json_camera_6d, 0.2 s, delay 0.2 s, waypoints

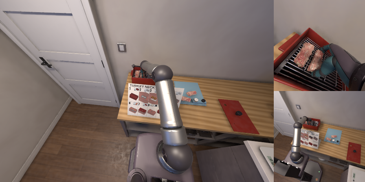R 63 -187 1006, 0 60 80, 10 -80 60, 84, tips 15 -1 125, 24 100 126, 6 97 125, -10 43 56, -22 42 51. Base. Camera 792, 0 -60 -80
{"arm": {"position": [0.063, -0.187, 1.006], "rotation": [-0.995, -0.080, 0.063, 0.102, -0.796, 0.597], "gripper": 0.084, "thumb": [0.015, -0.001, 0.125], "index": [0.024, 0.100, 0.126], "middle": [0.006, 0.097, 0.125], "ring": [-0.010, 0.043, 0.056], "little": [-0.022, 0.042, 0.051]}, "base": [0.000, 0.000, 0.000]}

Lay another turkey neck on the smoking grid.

{"arm": {"position": [0.063, -0.187, 1.006], "rotation": [-0.994, -0.088, 0.067, 0.111, -0.796, 0.595], "gripper": 0.089, "thumb": [0.015, -0.005, 0.124], "index": [0.023, 0.103, 0.125], "middle": [0.006, 0.102, 0.125], "ring": [-0.011, 0.043, 0.056], "little": [-0.021, 0.041, 0.052]}, "base": [0.000, 0.000, 0.000]}
